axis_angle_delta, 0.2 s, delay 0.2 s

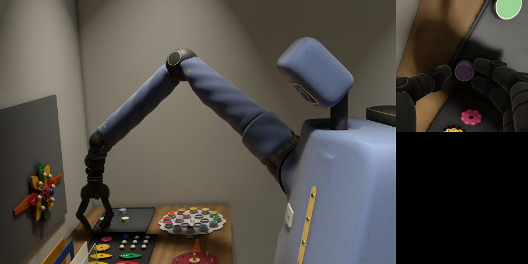R 691 -782 34, 7 1 -100, -97 -24 -7, 31, tips 0 -27 177, 15 26 178, -15 26 178. Base. Camera 523 941 707, -15 -97 -18, -99 15 -4

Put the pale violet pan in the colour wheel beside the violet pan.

position: 0.0 0.0 -0.2; rotation: -0.23 -0.96 -0.19 0.1; gripper: 2.9; thumb: 0.0 0.2 0.0; index: 0.0 -0.2 0.0; middle: 0.0 -0.1 0.0
base: 0.0 0.0 0.0
